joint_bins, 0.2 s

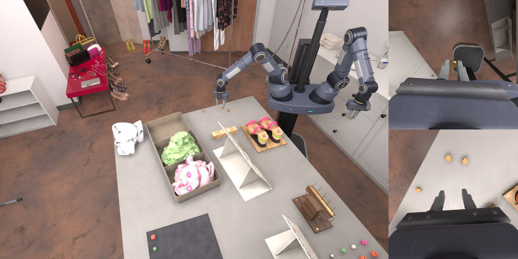R joints 28 28 -54 97 23 47 108, 208 -604 107, 0 0 -100, 28 96 0, 42. L joints -68 28 -84 120 11 52 -21, 352 247 205, 0 0 -100, -2 -100 0, 18. Torso joints 557. Base. Camera 1583 -456 1241, -68 -19 -71, -20 98 -7

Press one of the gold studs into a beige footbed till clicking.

164 151 136 92 148 144 127 98 128 128 128 128 128 128 128 0 128 128 128 128
